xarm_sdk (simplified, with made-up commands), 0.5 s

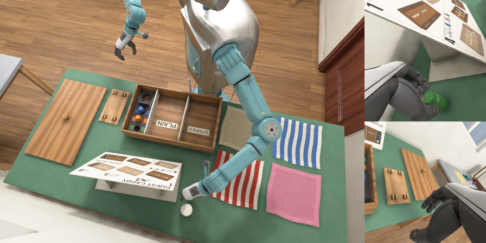R 455 -130 213, 0 0 -100, 100 9 0, 50, tips 15 15 124, 21 79 126, 4 79 126. L 401 623 69, 0 0 -100, -100 -8 0, 37, tips 15 -21 124, 21 -73 125, 4 -74 126. Base. Camera 415 665 1063, -10 -36 -93, -93 36 -4
right.set_servo_cartesian([454.9, -129.7, 213.2, 179.9, -0.2, 95.1])
right.set_gripper_position(438)
right.move_thumb(14.7, 14.5, 124.4)
right.move_index(21.1, 78.9, 125.6)
right.move_middle(4.1, 79.2, 125.6)
left.set_servo_cartesian([401.4, 622.7, 68.7, 180.0, -0.2, -85.3])
left.set_gripper_position(332)
left.move_thumb(15.4, -20.8, 124.0)
left.move_index(20.8, -73.0, 125.4)
left.move_middle(3.8, -73.6, 125.5)
base.move(0.0, 0.0, 0.0)

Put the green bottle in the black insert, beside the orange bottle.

right.set_servo_cartesian([454.8, -129.8, 213.0, 179.9, -0.2, 95.1])
right.set_gripper_position(439)
right.move_thumb(14.9, 14.8, 124.4)
right.move_index(21.0, 79.1, 125.6)
right.move_middle(4.2, 79.2, 125.6)
left.set_servo_cartesian([401.5, 622.5, 63.3, 180.0, -0.2, -85.3])
left.set_gripper_position(329)
left.move_thumb(15.4, -22.0, 124.0)
left.move_index(20.8, -70.7, 125.4)
left.move_middle(4.0, -70.7, 125.4)
base.move(0.0, -0.1, 0.0)
